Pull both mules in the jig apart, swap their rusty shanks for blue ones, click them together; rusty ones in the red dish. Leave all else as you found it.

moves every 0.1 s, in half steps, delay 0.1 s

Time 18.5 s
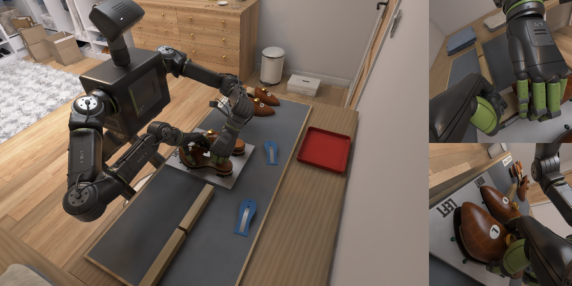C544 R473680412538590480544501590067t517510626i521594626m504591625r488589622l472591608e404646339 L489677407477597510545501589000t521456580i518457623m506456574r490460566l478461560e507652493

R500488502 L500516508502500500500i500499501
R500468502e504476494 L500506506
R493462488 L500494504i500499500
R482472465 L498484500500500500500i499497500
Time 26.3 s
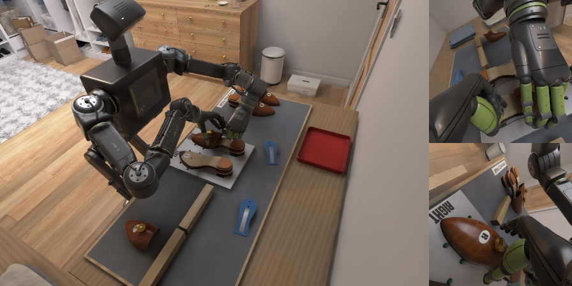C544 R488678440537591480544502590096t515491624i521602625m504603625r488603622l473598605e437646358 L503673435477597511545501589000t521456580i518454624m506456574r490460566l478461560e509650517

R496496496500502500500
hold
hold
hold
R498512500500500498500t500505500i500496500m500495500r500496500l499499500 L498510498
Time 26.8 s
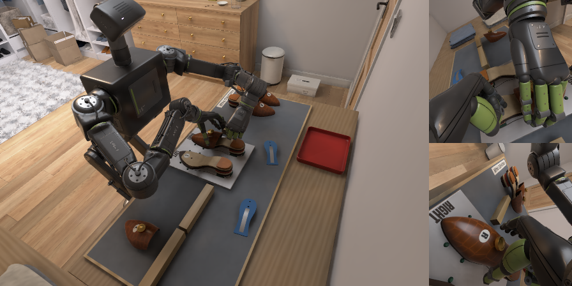C544 R487678440537591480544502590096t515491624i521602625m504603625r488603622l473598605e437646357 L503673435477597511545501589000t521456580i518454624m506456574r490460566l478461560e509650517

R500528498 L496520498
R498532498t500504500i500496500m500495500r500496500 L496522498
R498526500t500511502i500495501m500497501 L498518500
R498514500t500501500i500499500m500499500 L498516500i500498501
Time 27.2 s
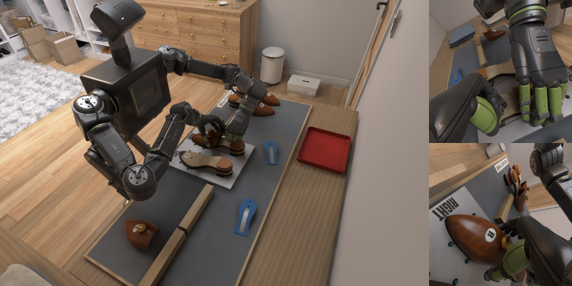C544 R488683440538590480544502590086t515496624i521597626m504597625r488598622l473594607e435650357 L503676434477597511545501589000t521456580i518455623m506456574r490460566l478461560e509652517

L500522502i500498501
Rt500495499i500502499 L500522504
Li499496502
L500522506i499495502
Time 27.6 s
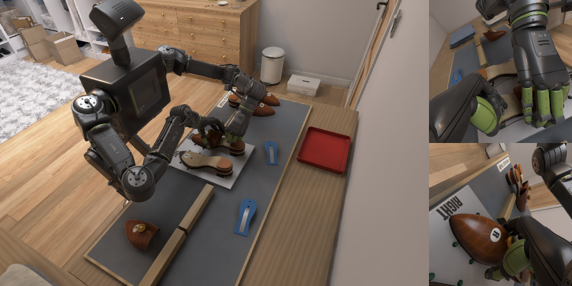C544 R487685439538590480544502590085t515497624i521597625m504597625r488598622l473594607e435651357 L503677433477597510545502589000t521456580i518458623m506456574r490460566l478461560e509653517

Li499494502
Li498491503
Li498490503
R502498502 L500522506i498490503
Li498492503
R502500500
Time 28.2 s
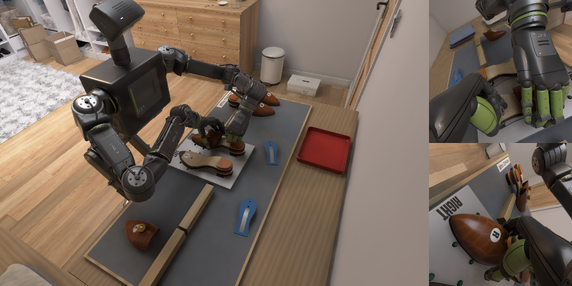C544 R488685440538590480544502590085t515496624i521597625m504597625r488598622l473594607e435651357 L503677434477597510545502589000t521457580i518457623m506456574r490460566l478461560e509653517

Li498491503
Li498489503
Li497487504
Rt500505500i500495500m500495500r500495500l500494502
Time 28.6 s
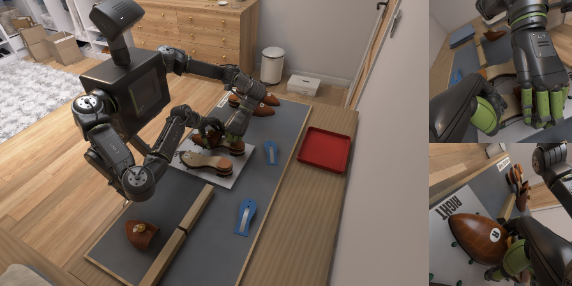C544 R488685440538590480544502590085t515496624i521597625m504597625r488598622l473594607e435651357 L503677433477597510545502589000t521456580i518457623m506456574r490460566l478461560e509653517

hold
Ri500495500m500495500l499494501 Li497486504
Rt500504500i500499500m500495500r500495500l499499500
Rt500504500m500495500l499501499
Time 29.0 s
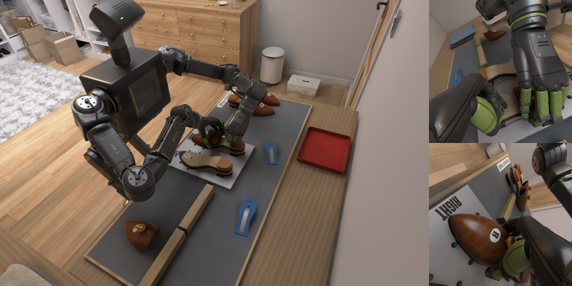C544 R488685440538590480544502590075t515501624i521593625m504592625r488593622l473584611e435651357 L503676434477597510545502589000t521456580i518456623m506456574r490460566l478461560e509653517

Rt500504500m500495500r500495500l499502498 Li497485504
Rt500507500i500495500m500498500r500495500l499505498
Rt501527498i500484500m500493499 Li497484504
Rt503545492i499475499m500488499 Li497483504
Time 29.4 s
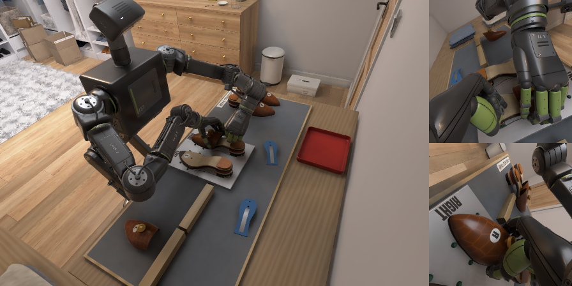C544 R488685440538590479544502590071t515504624i521592625m504589625r488587622l472586609e435651357 L503676434477597510545502589000t521456580i518455623m506456574r490460566l478461560e509652517

Rt504551488i499472498m500486498 Li497482504
Rt505551486i499470497m500483497r500497500l500498500 Li497483504
Ri500469497l500497500
Rr500493499 Li497482504
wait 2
Li496481504
hold
Rr501494500
Li496480505
hold
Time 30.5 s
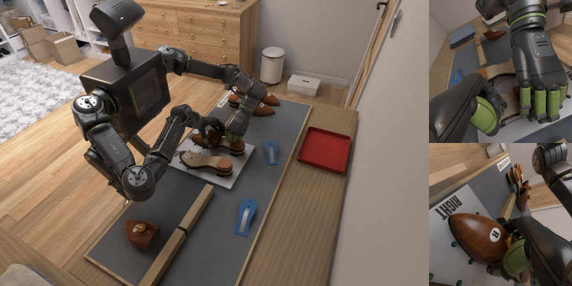C544 R488685440538590479544502590068t515507625i521591625m504588625r487583621l472584609e435651357 L503676434477597510545501589000t521456580i518455624m506456574r490460566l478461560e509652517

R500496502 Li496479505
R500492502 Li496480505
R500488502
R500484502
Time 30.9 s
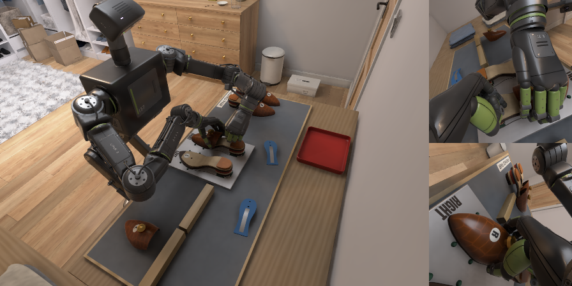C544 R488685440537590479544502590068t515507625i521591625m504588625r488583622l472584609e435650357 L503676434477597510545502589000t521456580i518454624m506456574r490460566l478461560e509652517

R500480502 Li496479505
R500486500r500499500
R500490498 Li496479505
R500490498
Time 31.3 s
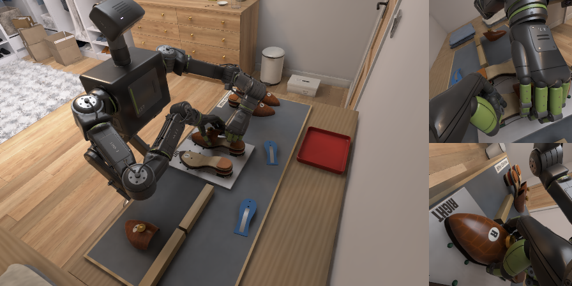C544 R488681440538590479544502590068t516507625i521591625m504588625r487582622l472584609e436649357 L503676434477597510545502589000t521456580i517453624m506456574r490460566l478461560e509652517

Rt503550486r501496499
R500496498 Li496479504
hold
R502498498r500499500 Li496478505
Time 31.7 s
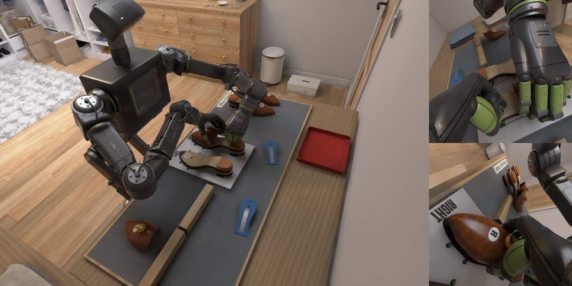C544 R488680440538590480544502590068t516507625i521591625m504588625r488582621l472584609e436648357 L503676434477597510545502589000t521456580i517453623m506456574r490460566l478461560e509652517

Li496480505
R500488498 L498518502i497482505
R498468498t503550486r501496500 L498508500i497483504
R491460482 L498496500i497485504
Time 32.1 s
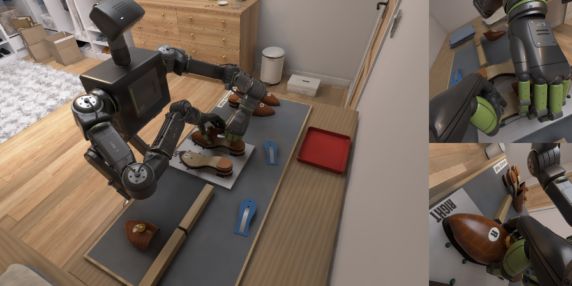C544 R488679440538590479544502590068t515507625i521591625m504588625r487582621l472584609e437646357 L503676434477597510545501589000t521456580i517452624m506456574r490460566l478461560e509652517

R480466457 L498486498500500500500
R467476432r501498500e439474445 L496484498498500500500
R458482412 L494488498i500501500
R457484402 Li501508499
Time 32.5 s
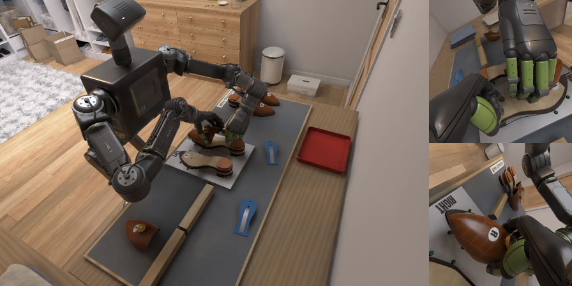C544 R483672429538590480544502590068t515507625i521591625m504588625r488582622l472585609e424641347 L503674434477597510545502589000t521456580i515437628m506456574r490460566l478461560e509651517

R463488398500500502500 Li501509498
R477490395
R491492392498500502500 Li501505499
R505494392
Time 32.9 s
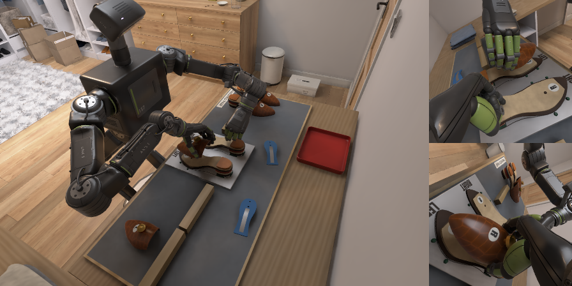C544 R476670407537591480544501590068t515507625i521591625m504588625r488582622l472585609e400637336 L503674434477597510545502589000t521456580i516447626m506456574r490460566l478461560e509651518

R517496393500500502500 Li501504499
R525496393500500502500 L498498502498500494500i501504499
R531498396 L496496502493500484500i500503499
R533498398498500502500 L494494504489500477500
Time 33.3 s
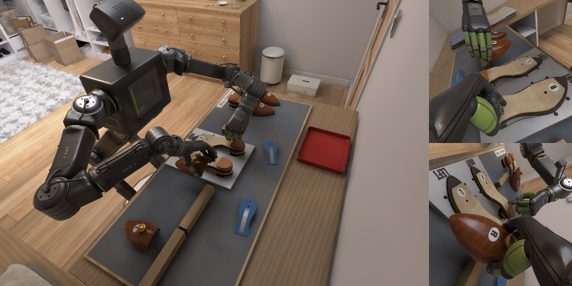C544 R480669383536591480544502590068t515507625i521591625m504588625r488582622l472585609e389635335 L503674434480598509545501589000t521456580i517451625m506456574r490460566l478461560e509651519

R535498398 L492494506485500473500
R535498398 L492496506482500469500
R533498400e518498501 L492498506484500469500
R533498398t502550486m500483498r500497499e522494501 L492496504484500469500
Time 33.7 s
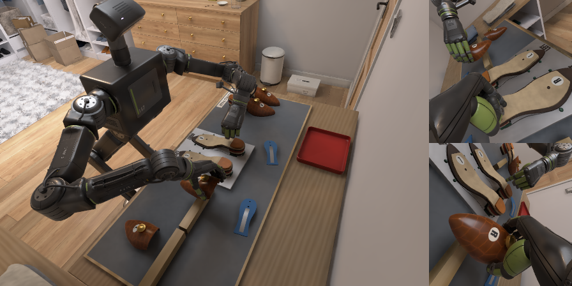C544 R487669363535591480544502590068t515507625i521591625m504588625r488582622l472585609e390636335 L503673434499600499545501589000t521456580i517452625m506456574r490460566l478461560e508651524

R535498398 L492498504484500469500
R535498398498502502500 L492498504484498469500e494496532
R533498400 L492498504484500469500e491498530
R529512406 L492496506482500469500
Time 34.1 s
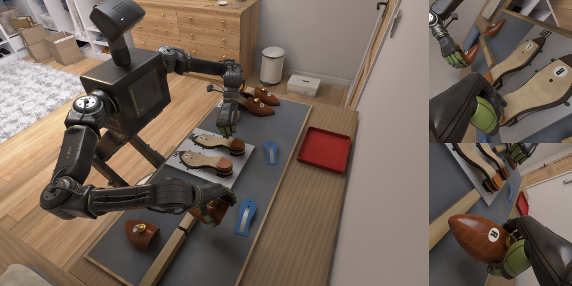C544 R494670341535592480544503590068t514507625i521591625m505589625r487582621l472585609e397635336 L502673434522597489545500589000t521456580i517452625m506456574r490460566l478461560e507651530

R526536421498500500500 L492498506482500469500
R517562447 L492500504485500471500
R507580478 L492500504487500473500
R500574494 L494498504491500480500
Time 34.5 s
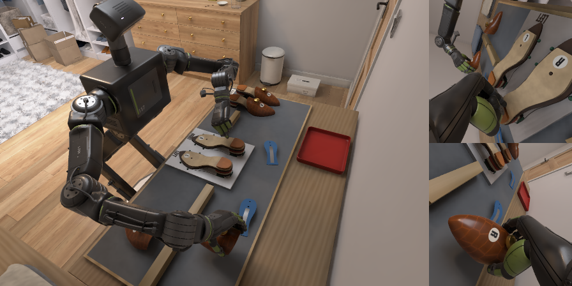C544 R500679323534592480544503590068t514507624i521591625m505589625r487582621l472585609e408639339 L502673435546586476545500589000t521456580i517452625m506456574r490460566l478461560e504654537

R498548502
R498522502
R500506502
hold
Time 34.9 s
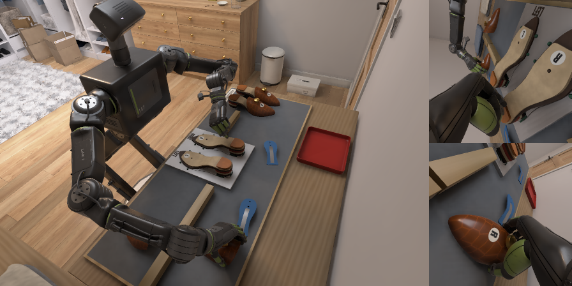C544 R500689323534592480544504590068t514507624i521591625m505589625r487582621l472585609e408642340 L502673435551582474545500589000t521456580i517452625m506456574r490460566l478461560e503654538

Rt505550486r501496500
hold
hold
Rt503539493i499476499m500486499r501498500
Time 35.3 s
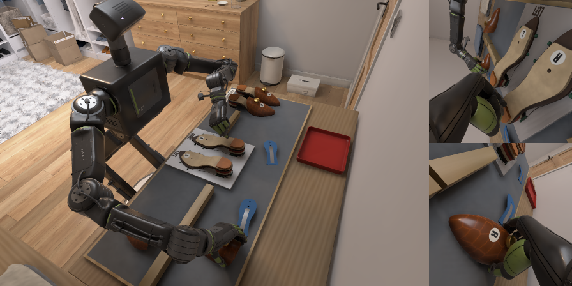C544 R500689323534592480544504590068t514507625i521591625m505589625r487582622l472585609e408642340 L502673435551582474545500589000t521456580i517452625m506456574r490460566l478461560e503654538

Rt501514500i499492501m500495500r500499500
Rt500499500i500501500m500501500r500501500l500501500
R498498502500500500500t500497500i500503500m500503500r500503500l500503500
Rt499496499i500505500m500505500r500506500
Rt500482498i500515498m500517500r500516500l500512497
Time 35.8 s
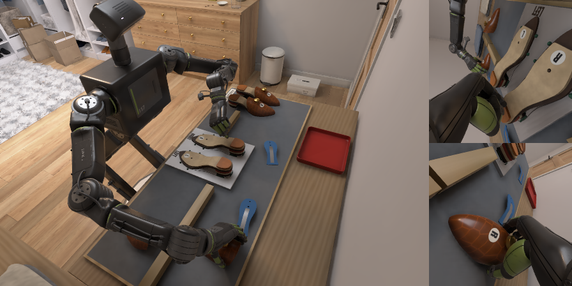C544 R500689323534592480544503590075t514503624i521595625m504592625r487585622l472587609e408642340 L502673435551582474545500589000t521456580i517452625m506456574r490460566l478461560e503654538

Rt501484499i500512499m500514500r500515500l500513496
Rt501491499i500505499m500506499r500512500
Rt501501501i500496502m500498500r500506500l500505497
Rt500503501
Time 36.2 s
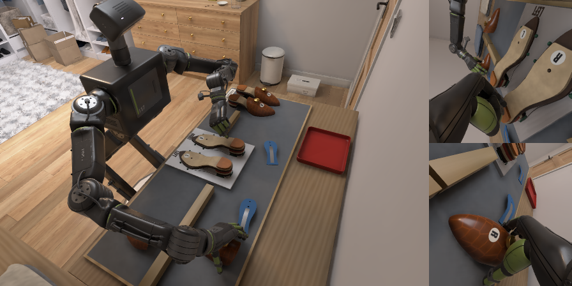C544 R500689323534592480544503590096t515489623i521603625m504603625r487602622l472599605e408642340 L502673435551582474545500589000t521456580i517452625m506456574r490460566l478461560e503654538

hold
hold
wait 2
R500494502
R500476502
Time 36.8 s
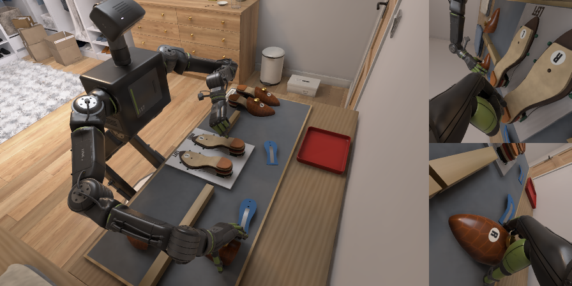C544 R500689323534592480544503590096t515491624i521602625m504602626r487603622l473598605e408642340 L502673435551582474545500589000t521456580i517452625m506456574r490460566l478461560e503654538

R500454504
R501426512500500502500
R503412524502500504500 L498498502
R511424554504500508500e512466499
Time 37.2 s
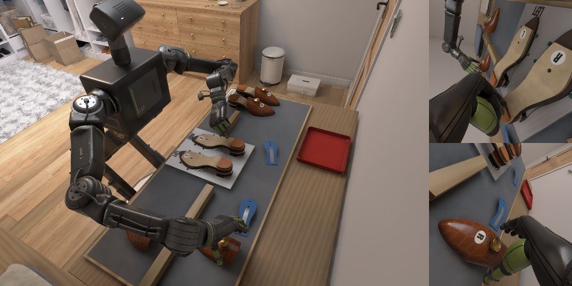C544 R500675325533592480544503590096t515491624i521602625m504602626r487603622l473598605e409637339 L502673435551582474545500589000t521456580i517452625m506456574r490460566l478461560e503654538

R516446583507500514500e522470503
R519466599509500516500t500501500
R519476603511500515500
R519480605511500517500
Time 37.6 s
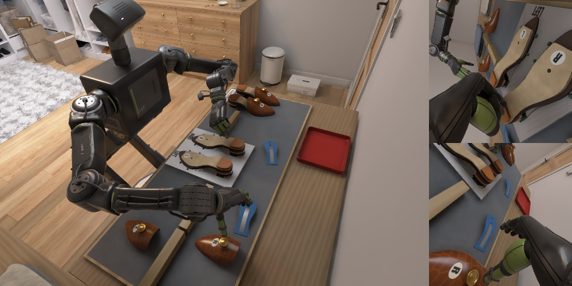C544 R504667344523596486544502590095t515492624i521602625m504602626r487603622l473598605e414633340 L502673435551582474545500589000t521456580i517452625m506456574r490460566l478461560e503654538

R521480605509500518500
R521482603509500516500e547490522
R519480605511500515500e547486524
R519480603511500515500e549488528
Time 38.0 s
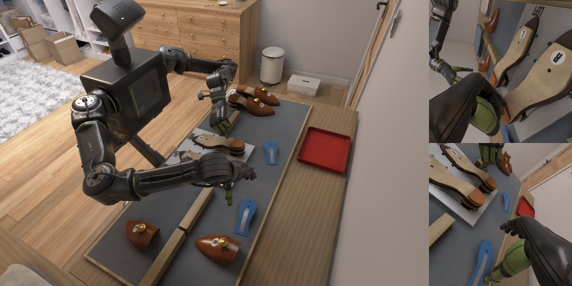C544 R508664367510599493544502590095t515492624i521602625m504602626r487603622l473598605e423631344 L502673435551582474545500589000t521456580i517452625m506456574r490460566l478461560e503654538

R519482597509500516500e552488531
R514486577507500512500
R509488556506500508500
R503494528
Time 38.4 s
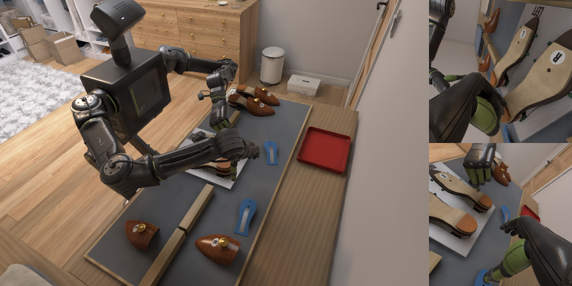C544 R512661384501600498544501590095t515492624i521602625m504602626r487603622l473598605e432629350 L502673435551582474545500589000t521456580i517452625m506456574r490460566l478461560e503654538

hold
R498496500500500500500
hold
R498498500
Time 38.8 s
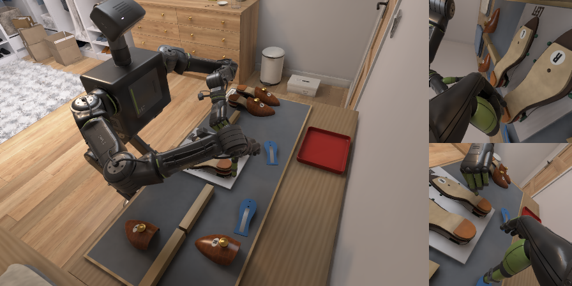C544 R512661385500600499544501590095t515492624i521602625m504602626r487603622l473598605e433629350 L502673435551582474545500589000t521456580i517452625m506456574r490460566l478461560e503654538

Rt500499500i499501500m499494500r501498500
Rt500498500i497502500m500471493r500480499l500497501
Rt500497499i495502499m501449472r501450484l503467502
Rt500497499i495503499m502453456r502443459l506444482
Rm503473462r503461447l506449457
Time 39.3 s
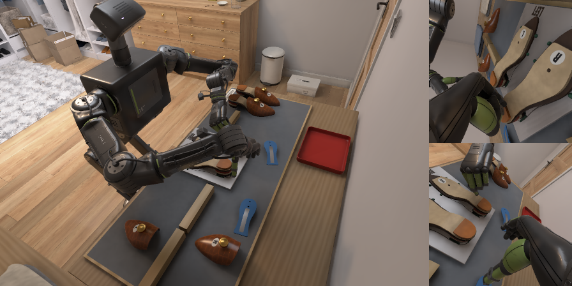C544 R512661385500600499544501590078t515489623i517604624m503559609r487565614l474577610e433629350 L502673435551582474545500589000t521456580i517452625m506456574r490460566l478461560e503654538

Rm502492478l502476456
Rm500498490l501497472
Rr500501496l500501490
Rl501500496
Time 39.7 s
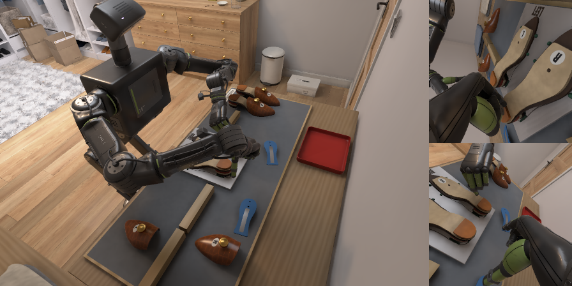C544 R512661385500600499544501590071t515488623i515604624m506544576r490540567l478539563e433629350 L502673435551582474545500589000t521456580i517452625m506456574r490460566l478461560e503654538

Rr500500499
hold
R498498506t500513501i500492501
R499500520t501516500i500488501
R498504540t500515498i500489500
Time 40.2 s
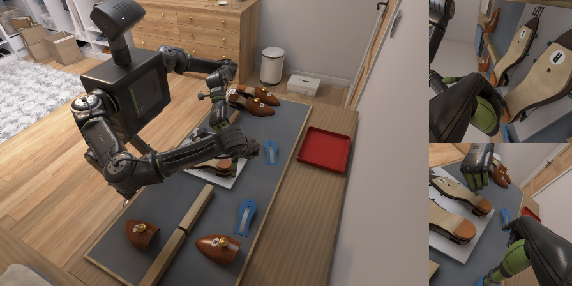C544 R512661386501600499544501590061t515495624i515598626m506544575r490540566l479539560e433629351 L502673435551582474545500589000t521456580i517452625m506456574r490460566l478461560e503654538

R497508566t500511493i500494499
R496510586t501512486i500492489
R497512592t501509486i501488483
R497512592t500507499i500492497m500500499r500500499l500501499e523500521
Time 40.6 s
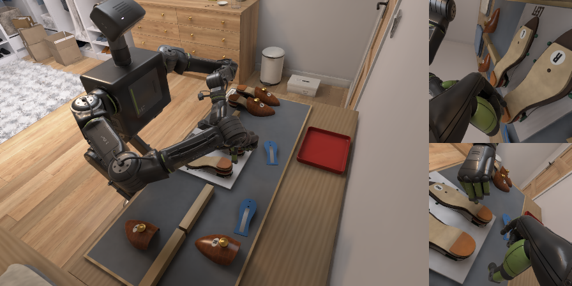C544 R512663401501600499544501590036t516513614i515584621m506544575r490540566l479539560e437631354 L502673435551582474545500589000t521456580i517452625m506456574r490460566l478461560e503654538

R497512592t499498500i500502498r500501500
R496516590t499504498i500496498
R496532582t501515492i503482491m500500497r500500498l500500498
R497542564t502526489i504472487r500500497l500500497
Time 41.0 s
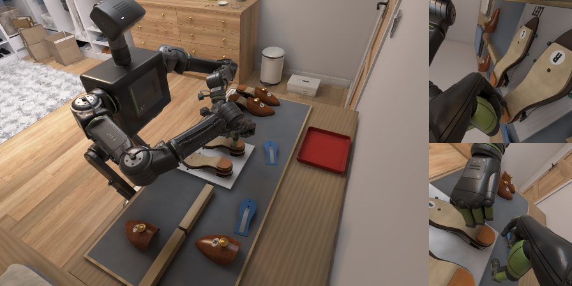C544 R512667421500600498544501590029t515517610i516578613m506544574r490541566l479539559e443632360 L502673435551582474545500589000t521456580i517452625m506456574r490460566l478461560e503654538

R498542534t500494499i499507499m500499500r500499500l501500500
R498534510t500488500i498514499m500500502r500500502l500500502
R498518500t499483503i497518501l500500502
hold
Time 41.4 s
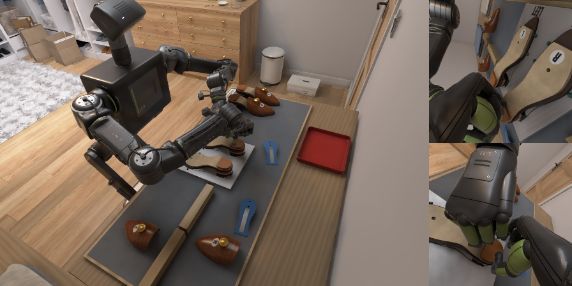C544 R512676427500600499544501590025t516519607i516576609m506543573r490540565l479539559e444636362 L502673435551582474545500589000t521456580i517452625m506456574r490460566l478461560e503654538

Ri500502500m500500501
hold
hold
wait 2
R494498498
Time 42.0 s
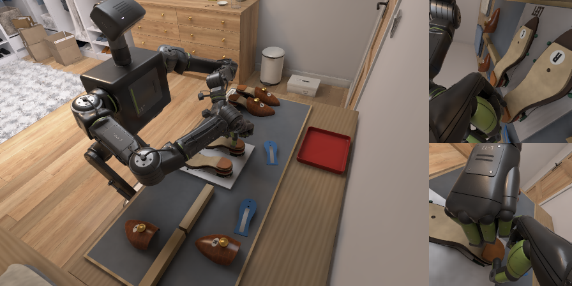C544 R512676427501600499544501590030t516516608i516579608m506544574r490540566l478539559e444636361 L502673435551582474545500589000t521456580i517452625m506456574r490460566l478461560e503654538

hold
hold
hold
R496510498500502500500 L498512500500500498500
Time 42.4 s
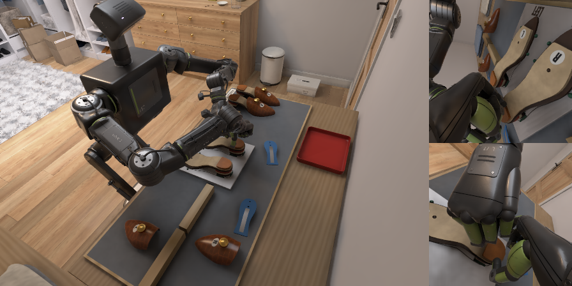C544 R512676427501600499544501590030t516516608i516579608m506544574r490540566l478539559e443636361 L502673435551582474545500589000t521456580i517452625m506456574r490460566l478461560e503654538

R496522496500502502500 L498524502502500498500
R496524496 L498524502
R498516498e498502498 L498520500
R498508498 L496518500
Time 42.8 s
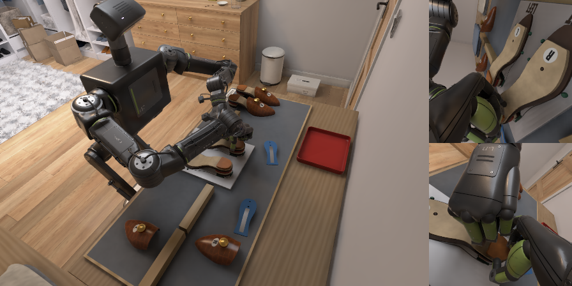C544 R511680427500600499545501589031t516516608i516579608m506544574r490540566l478539559e443638361 L502677435552581474545500589000t521456580i517453624m506456574r490460566l478461560e502656539

L498524500
L498526502
Li500497501
Ri500499500 Li499496501
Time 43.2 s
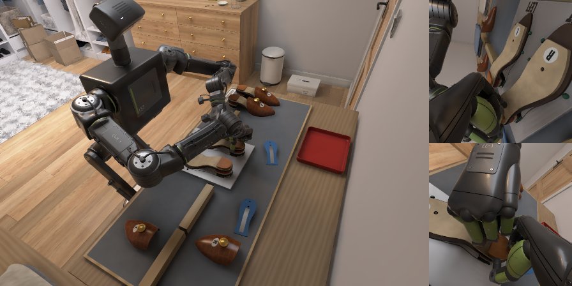C544 R511681427500600499545501589031t516515608i516579608m506544574r490540566l478539559e443638361 L502677435553580473545500589000t521456580i518454624m506456574r490460566l478461560e502657539

hold
hold
Li499495502
Rt501504499 Li499494502
